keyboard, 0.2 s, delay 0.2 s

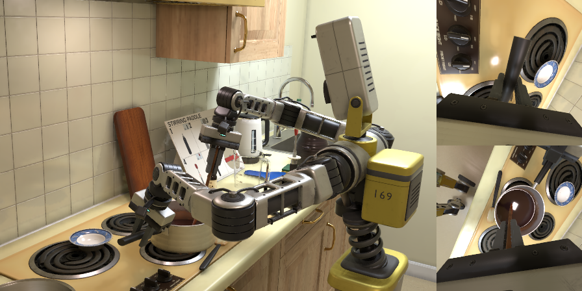R -2 434 1410, -21 97 -11, -95 -23 -19, 9. L -186 581 1247, -37 91 19, -77 -41 49, 23. Base. Camera 673, 1 25 97, 100 -4 0

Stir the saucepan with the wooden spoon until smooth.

R> x9 L> x6
